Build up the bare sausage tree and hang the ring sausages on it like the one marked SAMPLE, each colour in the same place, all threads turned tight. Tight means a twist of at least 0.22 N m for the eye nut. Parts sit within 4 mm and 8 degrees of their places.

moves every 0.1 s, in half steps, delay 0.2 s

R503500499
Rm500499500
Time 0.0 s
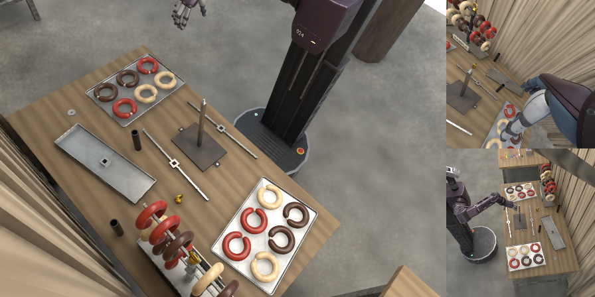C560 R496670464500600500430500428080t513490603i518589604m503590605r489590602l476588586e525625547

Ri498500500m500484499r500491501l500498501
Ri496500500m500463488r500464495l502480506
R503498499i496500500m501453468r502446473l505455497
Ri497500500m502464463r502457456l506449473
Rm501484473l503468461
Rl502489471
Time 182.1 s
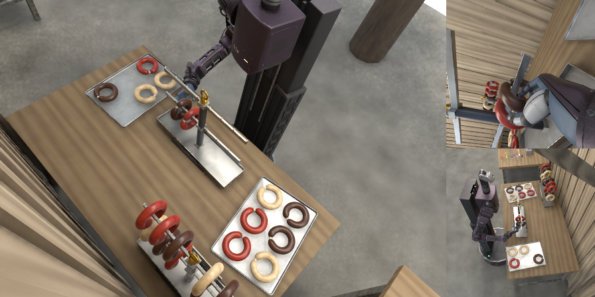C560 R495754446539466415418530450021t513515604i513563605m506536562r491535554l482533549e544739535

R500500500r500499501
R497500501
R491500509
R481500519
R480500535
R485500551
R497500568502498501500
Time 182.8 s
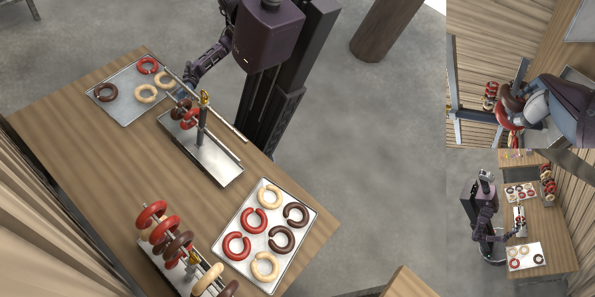C560 R494754448539466415418530450021t513515604i513563605m506536562r492534555l482533550e543739536

R505500577503498504500
R508498572509496514500t499498500i499502500
R506498559518490525500
R499496545529486540500i500501500
R491498536534482547500
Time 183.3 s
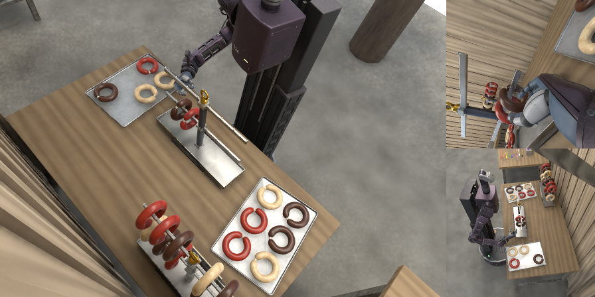C560 R493754462541468414418529450021t513515604i513563605m506536562r492534555l482533550e545734544

R487498529535482550500
R484498528537480551500e453460548
R480500526537482551500e454458546
R476502526537482551500
R474504525536482552500
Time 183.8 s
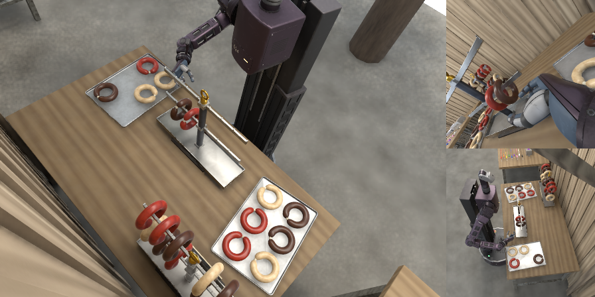C560 R492755473556506417417514445024t512514604i513564605m506536562r492534555l482533550e538725556

R472504524537480551500
R470506523539480551500
R469508520537482551500
R468510519536482552500
R468512518537482551500
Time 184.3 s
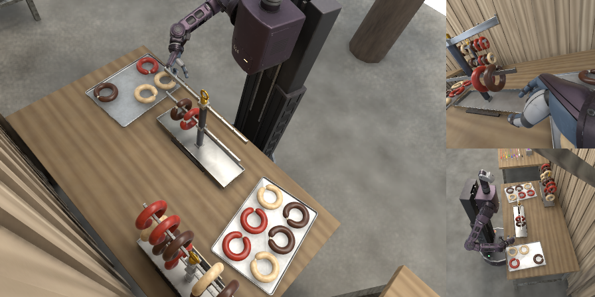C560 R485757480554557438426498433024t512514604i513564605m506536562r492534555l482533550e527715564

R469512516539482551500
R470514514539482551500
R470514514537480551500
R471516512537480551500
R472516510536482552500
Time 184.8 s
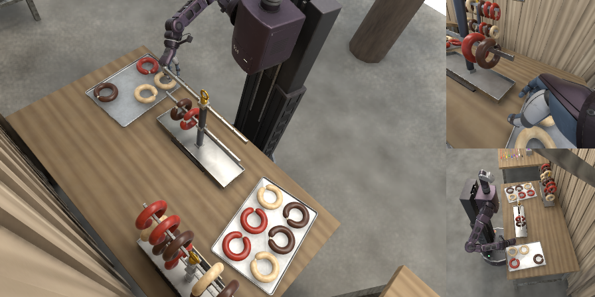C560 R477761486529590468439491421024t512514604i513564605m506536562r492534555l482533550e518707568

R475518510538482553500
R478520507538482553500
R481520506539482551500
R484522505539482551500
R487522503539482551500
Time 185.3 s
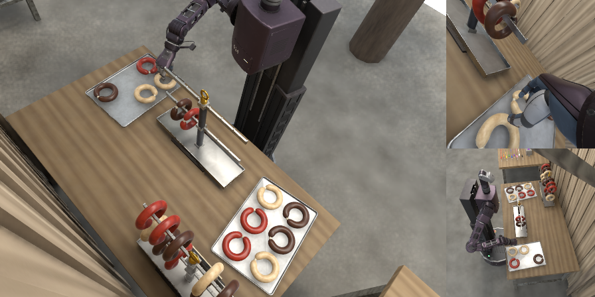C560 R470766490491600499456495410024t512514604i513564605m506536562r492534555l482533550e519711566

R493522501537482551500e550546469
R496520500534482547500e554540469
R498516499528486537500
R500510500517492524500
R501504498508496511500
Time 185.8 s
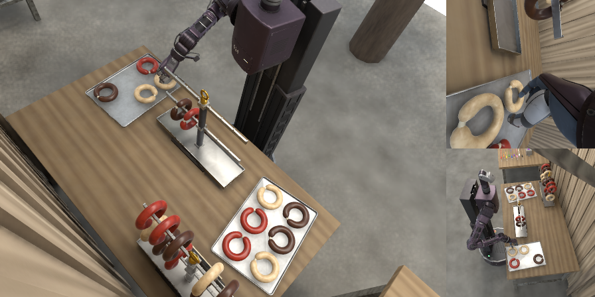C560 R466770492450584523469508405024t512514604i513564605m506536562r492534555l482533550e529722559

hold
R499500497
hold
hold
R499510497
R499522497499500502500
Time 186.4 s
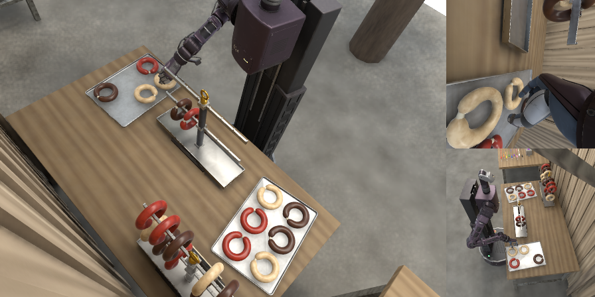C560 R465772492441576527472512405024t512514604i513564605m506536562r492534555l482533550e533724557

R499540497
R501552498
R501558498
R501554498
R499538497
